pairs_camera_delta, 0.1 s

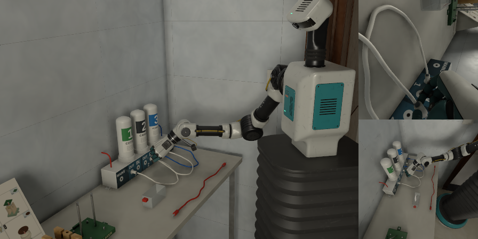R -123 194 1774, -55 49 68, -49 47 -74, 2, tips 18 35 106, 18 58 108, 7 45 62, -10 43 56, -22 42 51. Base. Camera 1646, -4 -94 -33

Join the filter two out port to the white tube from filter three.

position x=-7 y=+24 z=+13 rotation rx=-1.8 ry=+2.1 rz=-3.0 grip=-2 thumb thumb_x=+2 thumb_y=+15 thumb_z=-8 index index_x=+4 index_y=-16 index_z=-10 middle middle_x=+0 middle_y=+0 middle_z=+1 ring ring_x=-1 ring_y=+0 ring_z=+0 little little_x=+1 little_y=-1 little_z=+1 | base forward=+0 left=+0 turn_left=+0.0
